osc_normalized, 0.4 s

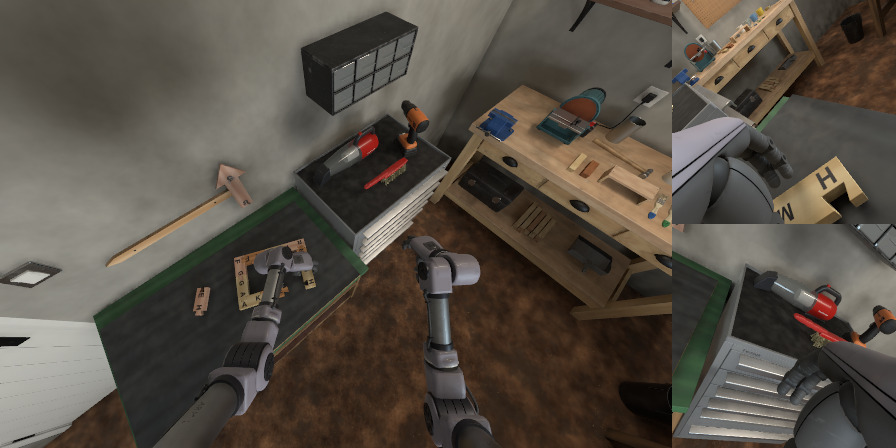R 470 -260 1111, 0 0 -100, 97 26 0, 66, tips 15 6 125, 24 87 126, 5 87 126, -11 40 66, -27 38 59. L 471 124 921, 0 0 -100, -30 95 0, 44, tips 15 -18 124, 23 -77 125, 5 -77 126, -12 -43 55, -28 -40 51. Base. Head 0 63. Camera 223 0 1846, 45 0 -89, 0 -100 0

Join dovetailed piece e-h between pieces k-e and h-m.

[0.149, 0.256, -0.145, -0.003, -0.001, 0.250, -0.38, 0.000, 0.000, 0.000, 0.000, 0.000, 0.000, 0.000, 0.000, 0.000, 0.000, 0.000, 0.000, 0.000, 0.000, 0.000, -0.063, 0.312, 0.435, 0.005, 0.001, 0.489, -0.35, 0.000, 0.052, 0.000, 0.008, -0.048, 0.000, 0.000, -0.048, 0.000, 0.001, 0.015, 0.057, 0.002, 0.011, 0.044, 0.000, 0.000, 0.000, 0.000, 0.000]
